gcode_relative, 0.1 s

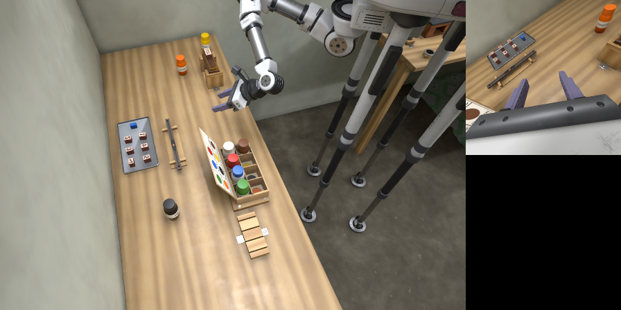R 620 263 941, 81 2 -58, 1 -100 -1, 62. Base. Camera 356 1015 1755, 15 -55 -82, -96 -26 0

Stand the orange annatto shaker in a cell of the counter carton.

G91 G1 X16.1 Y-14.3 Z1.7 A0.0 B0.0 C-4.0 S61.6
